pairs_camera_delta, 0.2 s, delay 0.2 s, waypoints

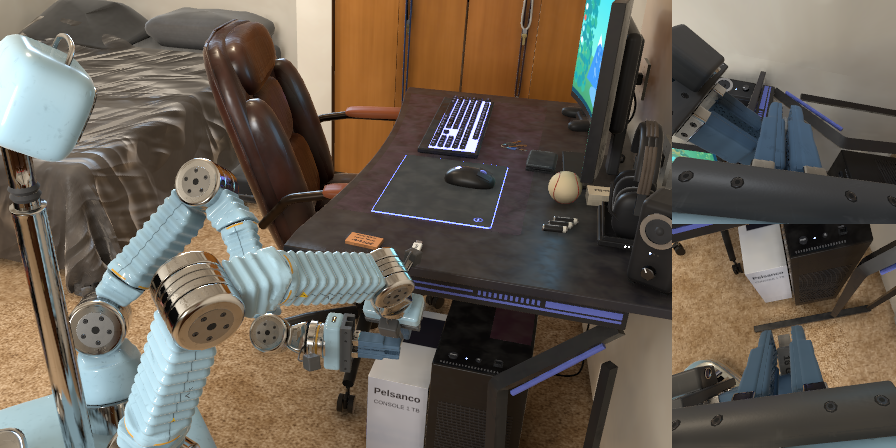R 116 189 1296, 18 48 86, 95 16 -28, 17. L 102 221 1272, 98 9 -15, 0 89 46, 7. Camera 1473, 0 -88 -47

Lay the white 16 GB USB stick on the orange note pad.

R: position x=+0 y=+0 z=-1 rotation rx=+0.5 ry=-0.4 rz=-0.5 grip=-17 | L: position x=+0 y=+0 z=+0 rotation rx=-0.1 ry=-0.2 rz=+0.2 grip=+11
